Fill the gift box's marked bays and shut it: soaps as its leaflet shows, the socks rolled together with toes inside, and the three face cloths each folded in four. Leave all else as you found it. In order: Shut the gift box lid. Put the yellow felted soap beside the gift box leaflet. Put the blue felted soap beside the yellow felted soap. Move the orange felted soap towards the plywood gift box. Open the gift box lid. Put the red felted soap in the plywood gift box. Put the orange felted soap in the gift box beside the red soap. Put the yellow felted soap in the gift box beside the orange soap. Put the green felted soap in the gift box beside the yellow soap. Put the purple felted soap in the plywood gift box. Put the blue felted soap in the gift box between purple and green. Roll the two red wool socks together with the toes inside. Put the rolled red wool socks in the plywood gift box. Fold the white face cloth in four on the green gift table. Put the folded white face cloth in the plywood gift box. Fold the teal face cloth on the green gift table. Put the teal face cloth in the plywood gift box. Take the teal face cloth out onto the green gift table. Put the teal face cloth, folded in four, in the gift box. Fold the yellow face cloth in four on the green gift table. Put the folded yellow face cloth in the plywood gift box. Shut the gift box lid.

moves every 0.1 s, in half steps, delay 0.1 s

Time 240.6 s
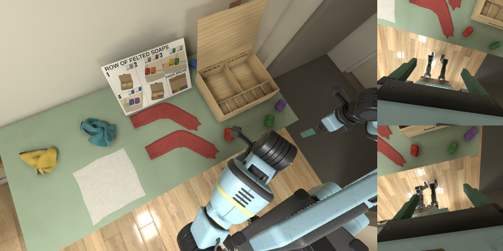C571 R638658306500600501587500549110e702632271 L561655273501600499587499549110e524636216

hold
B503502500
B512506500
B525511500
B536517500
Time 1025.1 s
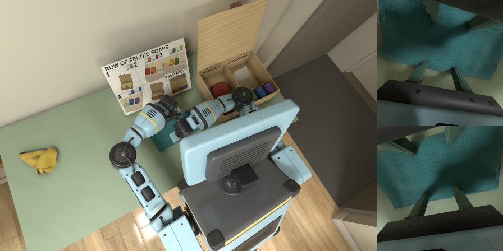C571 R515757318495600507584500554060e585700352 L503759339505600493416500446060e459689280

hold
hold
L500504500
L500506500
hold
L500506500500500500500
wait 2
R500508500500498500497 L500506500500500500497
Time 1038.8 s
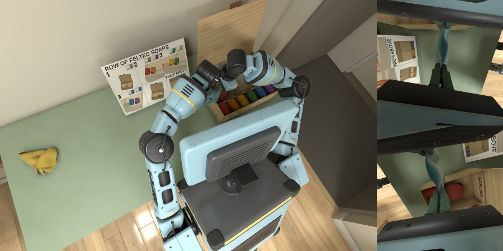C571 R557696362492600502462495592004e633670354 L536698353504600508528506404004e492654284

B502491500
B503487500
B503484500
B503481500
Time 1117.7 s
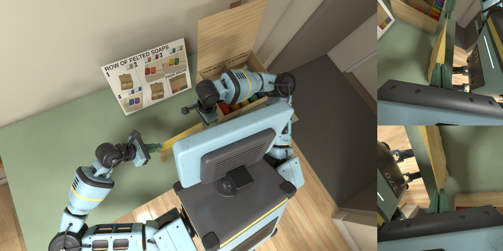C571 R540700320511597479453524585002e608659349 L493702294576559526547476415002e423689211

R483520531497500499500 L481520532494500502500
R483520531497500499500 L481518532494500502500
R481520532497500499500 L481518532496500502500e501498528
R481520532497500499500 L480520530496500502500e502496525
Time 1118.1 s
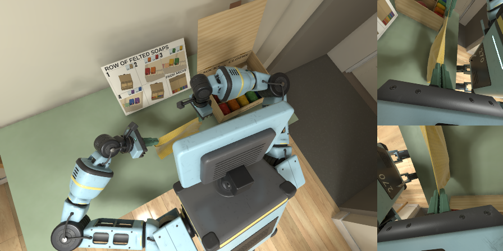C571 R536705327513596477453527584002e605663351 L489707301576561523547473416002e423690217

R483520531 L480520530
R483522531499500498500 L483520531498500501500
R483524531e485510500 L483522531496502502500
R482522529 L482522529
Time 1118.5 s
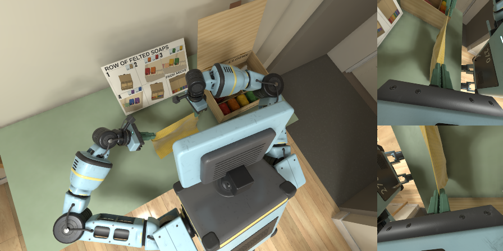C571 R532709334514596475453529584002e601667352 L485711308575562521547472416002e424690223

R482522529 L482524529
R484524529 L482524529498500501500
R485526530 L484526529499500503500
R485528530 L484526529499500503500
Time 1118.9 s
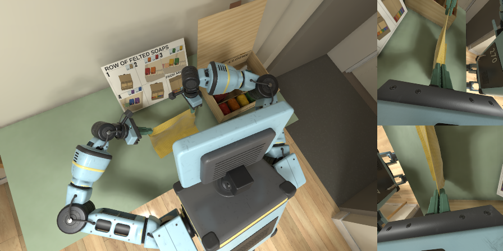C571 R529714340514596475453529584002e597670352 L482716314575563520546471416002e424692229

R484526529 L484526529499500503500
R483526527 L484526529499500503500
R486528528 L484526529499500503500
R484528529e483510496 L484526529499500503500
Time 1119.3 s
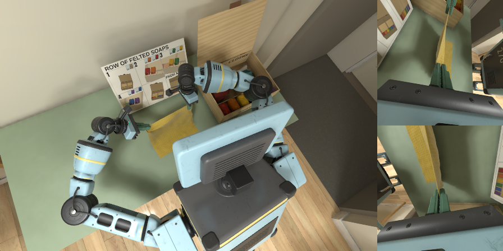C571 R525720347514596475453529584002e593674352 L479722320574564519547471416002e426694235

R484528529503500501500 L481528527502500504500
R484526529505500502500 L483530527502502506500
R485528526503500503500 L483528527502502506500
R486530528503500503500 L484528529502500506500
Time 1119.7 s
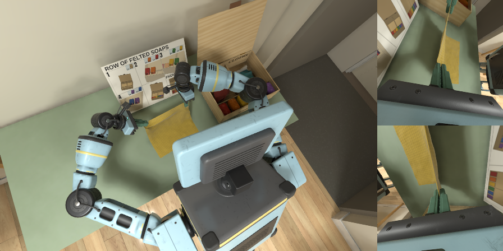C571 R521727354514596476453528584002e590677352 L474729327573566519547473416002e427696240

R484530529505500502500 L484528529502500506500
R482528529505500502500 L482528529502500506500
R482526529506500504500 L482526529505500507500
R483526531509500505500 L482524529505500507500
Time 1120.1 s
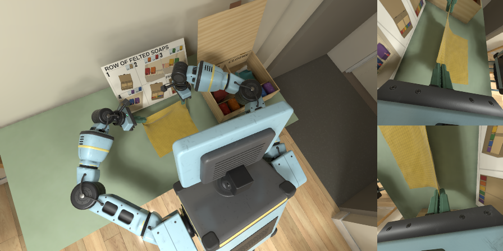C571 R518733360512597479453524585002e586681351 L471735334570569520547476415002e430698246

R485524530509500505500 L482522529503500507500
R489520524 L486518523503500507500
R490512517503500503500 L492514516504500505500
R495504509503500501500 L494506507502500504500
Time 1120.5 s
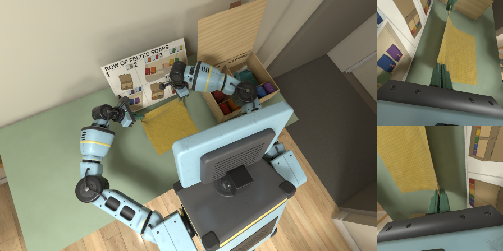C571 R515738367509598484452519586002e583684351 L468740340567571522548481414002e432700251

Re499494498
hold
R500500500
L498500501
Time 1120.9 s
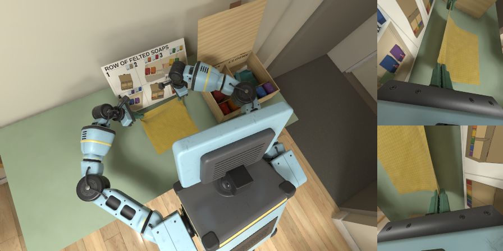C571 R514739368508598485452518586002e582684350 L467741341566572522548483414002e432700252

R502502499 L500502500
R504504494505500502500 L504506494503500501500
R510508487508500503500 L507508486508500503500
R515508479509500505500 L512508477511500506500e484498461
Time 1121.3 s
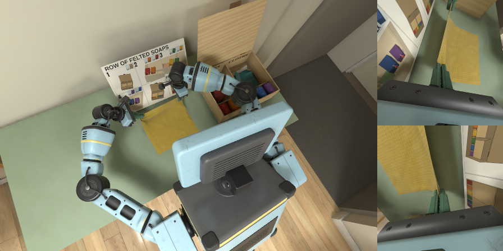C571 R514739367508599485452517586002e583683351 L467741341566572522548483414002e432700251

R518508475512500508500 L517508473512500508500e483494459
R519506473512500508500 L518506471512500508500
R520504470511500506500 L518504471512500508500
R520500470511500506500 L518502471511500506500
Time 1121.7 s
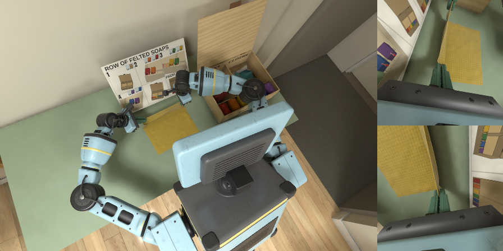C571 R517741363504600494451507587002e592681354 L470743336562573529549493413002e428700242

R518500471509500507500 L518502471511500506500
R519502473509500507500e528484504 L518504471509500507500
R519502473511500506500 L518504471509500507500
R520504470511500506500 L518504471510500509500
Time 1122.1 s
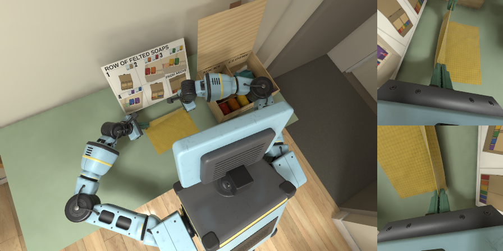C571 R522742355498600504451496587002e599678355 L475743328558573536549504413002e425700233

R518506471509500507500 L518506471510500509500
R519508473509500505500 L516508471509500507500
R519508473509500505500 L518508471509500507500
R518506471510500504500 L518508471508500508500
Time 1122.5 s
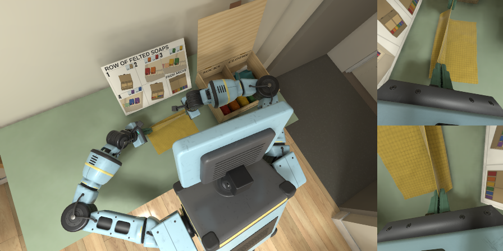C571 R526743349493599512452487587002e604676355 L479745322554573542549514414002e424700226

R520506470510500504500 L518508471508500508500
R518508471509500505500e508490499 L516510471509500507500
R519510473509500505500e508490499 L517510473509500505500
R519510473509500505500e506494500 L519510473507500506500
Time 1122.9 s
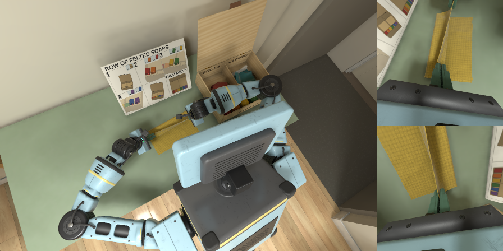C571 R530745342489598519453478585002e607675355 L483746315550573547548523415002e423699219

R521512472509500505500 L519512473508500508500
R519512473508500503500 L517512473508500508500
R517514473506500504500 L517514473505500507500
R513510479505500502500 L512512477502498506500
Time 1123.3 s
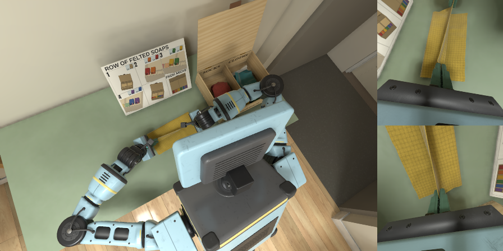C571 R534747336486596526454471584002e608674355 L487749309546572552547530417002e423700214

R512508486503500501500 L509508485502500504500
R506504493 L504504494
hold
hold
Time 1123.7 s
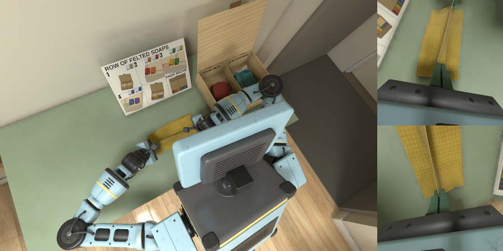C571 R536749332484595528454468583002e608675355 L489751306545572553546532417002e423701212

hold
hold
R500500500 L497500499
hold
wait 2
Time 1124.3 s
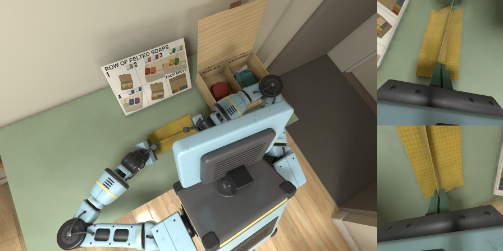C571 R536749332484595528454468583002e608675355 L489751306545572553546532417002e423701212

R501504497503500501500 L500504496503498501500
R504506494 L503506492503498503500
R506510493505500502500 L506508489503500503500
R505512491505500502500 L507510486503500503500
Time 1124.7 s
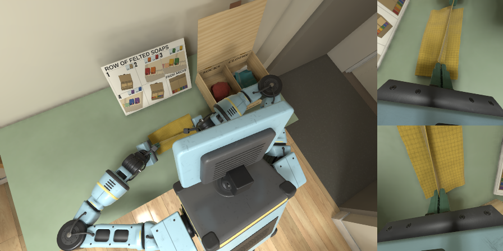C571 R536750332484594529454466582002e607675355 L489751305543572554546534418002e423701211

R507512491505500502500 L506512484503500503500
R507512491505500502500 L506512484504500505500e499498487
R507512491505500502500 L506512484504500505500
R505512491503500503500 L507508486504498505500
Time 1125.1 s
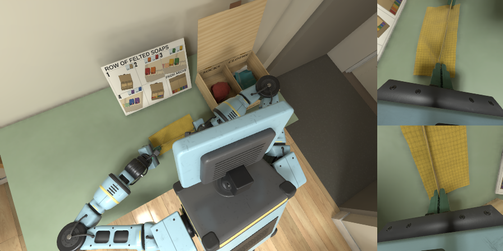C571 R537753330482593533455463581002e605677356 L491754302542571556545538419002e423702209

R504510494503500503500 L506508489
R504508494e493498499 L503506492501500502500
R503504497503500501500 L500504496501500502500
hold
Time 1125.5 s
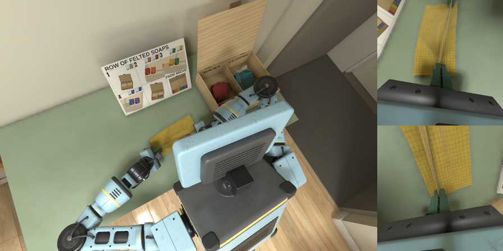C571 R538755328480592535456460580002e604678356 L492755299540571558545541420002e423703207

hold
hold
L493502505
R500502500 L489502511
L491502510
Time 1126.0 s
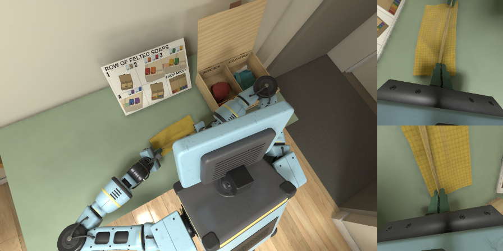C571 R538755328480591536456459580002e604677355 L491756299540571559545541420002e423703207

hold
hold
hold
hold
R500496500500500500528 L497494497500500500528
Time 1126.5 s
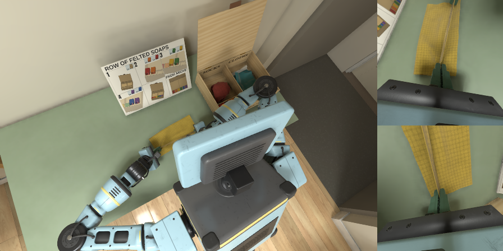C571 R538755328480591536456459580002e604677355 L491756301540571559545541420002e423703208

R502492499 L496488495
R500492500 L498490496
R500494500 L498494496
R501490497497500499500 L493490494496500502500
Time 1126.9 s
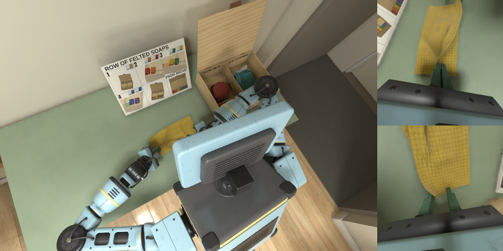C571 R538754328480591536456459580030e604677355 L490754300540571559545541420002e423702206

R505480496497500497500 L489480489494498502500
R504474498494500496500 L487472490490496502500
R502470499492500497500 L484470494486496504500
R501466502489500494500 L482464499481496506500
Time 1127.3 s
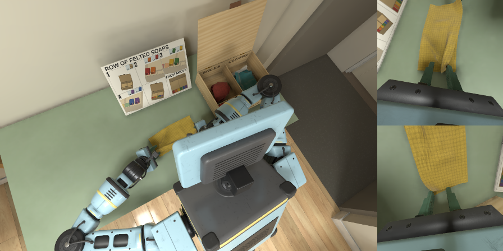C571 R539750327482593533455462581030e606674355 L488750298538574556545538419030e423700205

R499458503488500492500 L485458500475494508500
R498456505486500493500 L488456503474494511500e495462545
R496456506485500491500e516480496 L492458506474494511500
R493456509485500491500e505474491 L495460509474494511500
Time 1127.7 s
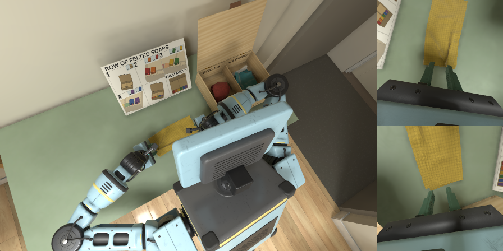C571 R539740328487597523453474584030e610671354 L484740298530586542547525415030e423693211

R489458511486500493500e504482494 L494464511476494510500
R490470508488500492500 L498476510482496508500
R494478507491500495500 L499482509488498507500
R497488503 L500492504
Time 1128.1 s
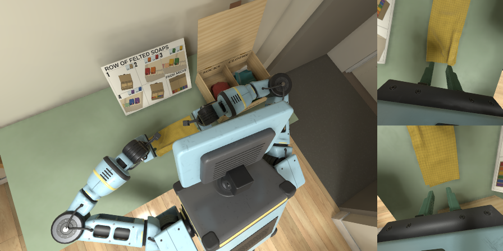C571 R537732330493599513451485586030e611667353 L483733301522593528548515414030e424685223

L501498502498500501500
hold
hold
R497502499498510501530 L500500504498508501530
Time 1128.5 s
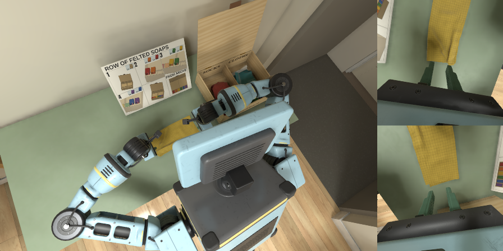C571 R537731330493599512452486586030e611667353 L483733301521594527548514413030e424684225

R496502495498518501500 L500500511497516503500
R494502492496524502500 L503502518496524506500
R493502488496530502500 L505502522494530507500
R492502486496532502500 L505502522492532506500
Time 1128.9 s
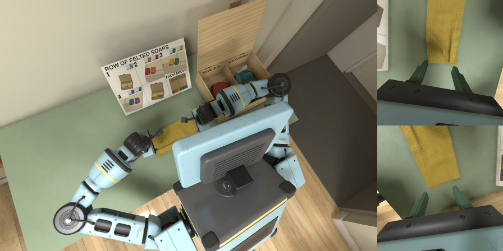C571 R536731329494599511465488593060e610667353 L484733304521595521535513407060e425684229

R492504486494532502500 L505502522492532506500
R490504487495534504500e488494497 L507504523492532508500
R488506488495532504500e485494495 L509504522494532507500
R487506486494532502500e482494494 L509504522494530507500
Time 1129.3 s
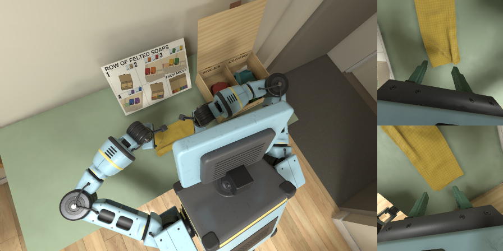C571 R534732326494599509490490599060e607666353 L485733309520597510510508401060e428683240

R487506486496532502500 L509504522492530508500
R487506486497532503500 L511504521492532508500
R487508486495532504500 L511504521494532507500
R486508487494532502500 L513504521496532506500
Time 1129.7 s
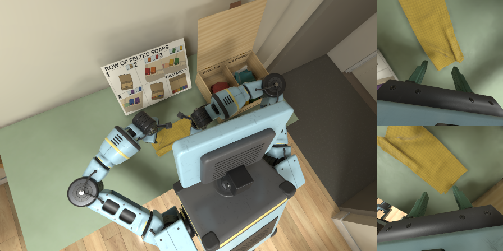C571 R531734323494600507515494599060e603665352 L488735314517599501485503401060e432682250

R486508487496532502500 L514504522496532506500
R483510485498532501500 L514508522498532505500
R483512485499532503500 L516512523501532502500
R483514485499532503500e475496491 L519516525501532502500
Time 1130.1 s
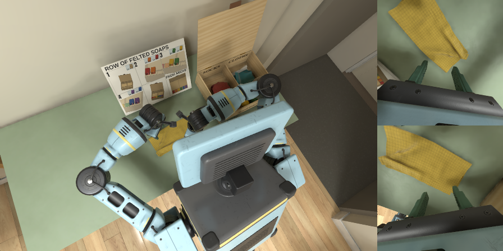C571 R527736320494600506539497592060e599666351 L491736318512599495461500408060e437683258

R483516485498532501500e472496490 L521518524502532504500
R480518484498532501500e467498488 L521520524503532503500
R480522483500532500500 L522524526503532501500
R478522483501532502500 L524526527501532502500
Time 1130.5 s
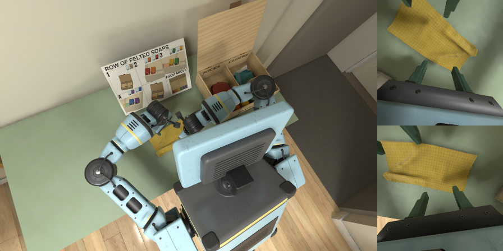C571 R523740316495600507561498579060e592665349 L496740324509599494439501421060e442685265

R478524483499534503500 L526526526501532502500
R479526485499534503500 L528528525503532501500
R478526483499530503500 L527530523503532501500
R481520486500524500500 L521524519501526502500
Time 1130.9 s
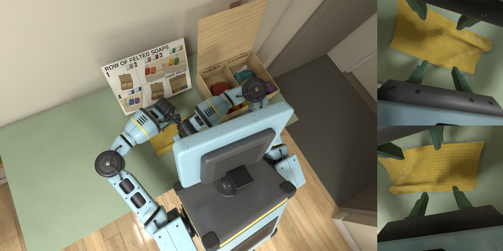C571 R518745313495600507579499561060e585667347 L502746329507600493421501438060e448688273

R485514491500518500500 L514516513501518502500
L508508508
hold
hold
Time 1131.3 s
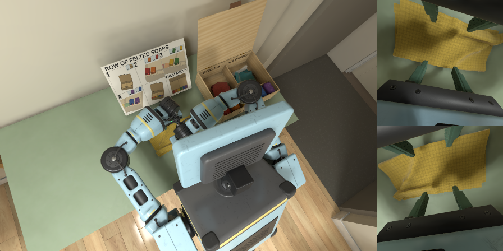C571 R516748311496600508585500552060e580668345 L504750332505600493415500448060e453690276

R500500500
R500502500 L499502498
R502516499 L497514497
R501530497 L494530496
R499536498e492514501 L497536497
